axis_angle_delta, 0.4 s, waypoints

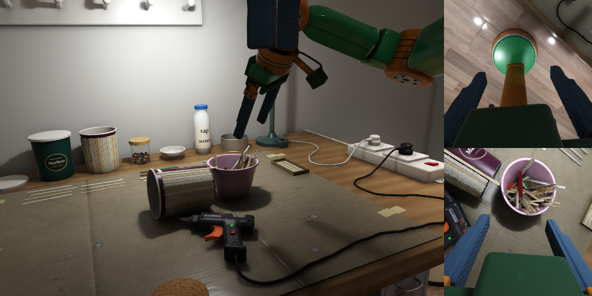R 401 -415 947, 39 -32 -86, -33 -92 20, 70. L 273 -56 1102, 0 0 -100, 0 -100 0, 80. Camera 216 207 1089, 36 -89 -28, -93 -36 -3

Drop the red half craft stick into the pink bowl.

right position: 0.0 -0.1 0.0; rotation: -0.67 -0.69 0.26 0.9
left position: 0.0 0.0 0.0; rotation: -0.82 -0.57 0.04 0.1
